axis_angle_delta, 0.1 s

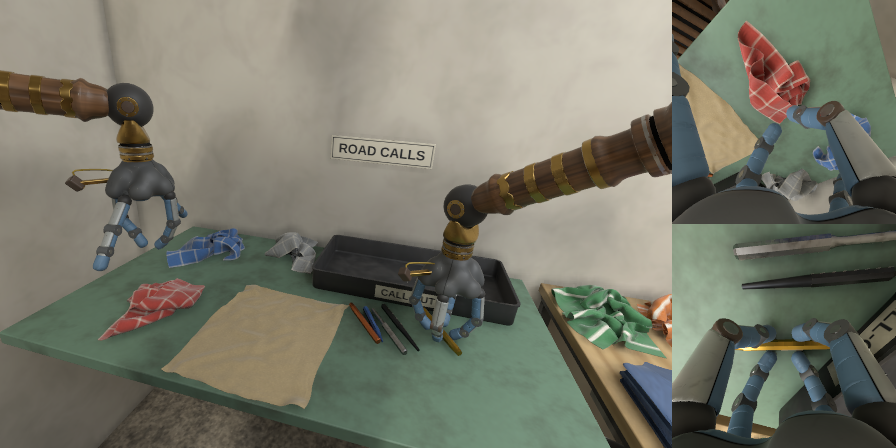R 611 -289 18, 0 0 -100, 97 -26 0, 38, tips 0 -28 179, 28 0 178, 0 29 178, -28 0 179. L 509 359 158, 0 0 -100, -18 98 0, 18, tips 0 19 179, 146 0 158, 0 -19 179, -143 0 160. Base. Camera -42 -196 485, 90 22 -36, 26 -96 6

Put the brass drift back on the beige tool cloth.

right position: 0.0 0.0 -0.2; rotation: -0.14 -0.94 -0.31 0.1; gripper: 3.8; thumb: 0.0 0.1 0.0; index: -0.2 0.0 0.0; middle: 0.0 -0.2 0.0; ring: 0.2 0.0 0.0
left position: 0.0 0.0 0.0; gripper: 1.8; thumb: 0.0 -0.1 -0.1; index: 0.0 0.0 0.0; middle: 0.0 0.0 0.0; ring: -0.3 0.0 -0.3
base: 0.0 0.0 0.0
